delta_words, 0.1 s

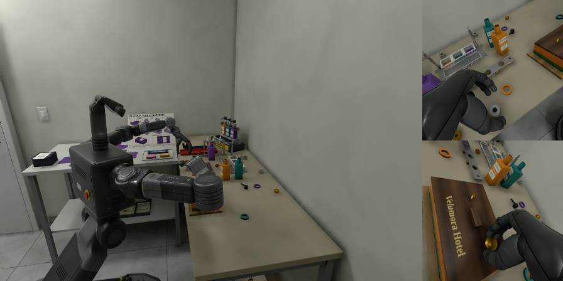R -24 631 1049, 0 100 0, 55 0 84, 20, tips 14 29 124, 24 65 125, 7 64 125, -10 43 56, -22 42 51. L -189 576 1450, -7 94 -34, -100 -7 1, 50, tips 15 -14 125, 24 -79 125, 6 -79 125, -10 -40 66, -21 -39 60. Base. Camera 719, 0 32 95, 100 0 0

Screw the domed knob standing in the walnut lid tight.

R right 0 cw 27 close 15t503511497i499495499m500495498r500500501l500500500 L right 0 close 1t500500500i500500500m500500500r500500499l500500500 B500500500
